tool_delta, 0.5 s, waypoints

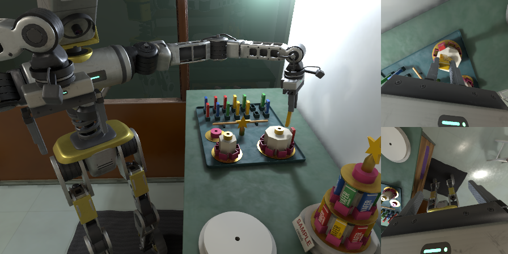R -244 305 437, 0 100 0, -82 0 -57, 110. L 386 504 897, 11 99 -8, -57 0 -82, 26. Base. Camera 1525, -1 55 84, 100 2 0

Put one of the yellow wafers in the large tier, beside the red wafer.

R500500500500500500500 L537532507498500511498 B500500500
